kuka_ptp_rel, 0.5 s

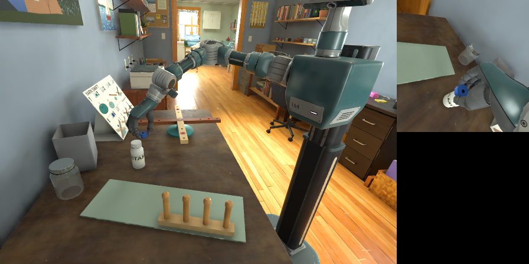R joints 107 58 -119 95 78 -41 32, 622 -254 955, 1 1 -100, 98 22 1, 25, tips 17 29 126, 21 70 127, 3 69 128, -13 77 122, -27 79 110. Torso joints 686. Base. Camera 712 452 1318, -37 -81 -46, -91 40 3

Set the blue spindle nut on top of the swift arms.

PTP_REL {A1 1.43, A2 20.22, A3 2.14, A4 6.74, A5 10.23, A6 -2.78, A7 -26.25}
GRIP(10.5)
